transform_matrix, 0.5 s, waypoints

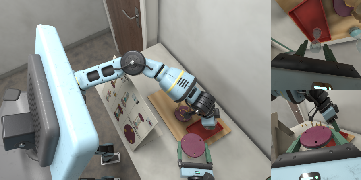R 580 -10 176, 16 98 -14, 99 -17 -1, 95. L 713 101 109, 40 -10 -91, 24 97 0, 54. Base. Camera 402 -124 886, -4 50 -86, 99 -9 -10
right matrix: 0.032 0.986 0.164 0.580 0.139 -0.166 0.976 -0.010 0.990 -0.008 -0.142 0.176; gripper: 0.095
left matrix: -0.884 0.239 0.401 0.713 0.219 0.971 -0.096 0.101 -0.412 0.003 -0.911 0.109; gripper: 0.054
base: 0.000 0.000 0.000

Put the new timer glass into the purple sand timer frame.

right matrix: 0.032 0.986 0.164 0.580 0.139 -0.167 0.976 -0.010 0.990 -0.008 -0.142 0.176; gripper: 0.084
left matrix: -0.878 0.264 0.398 0.713 0.242 0.964 -0.107 0.106 -0.412 0.002 -0.911 0.150
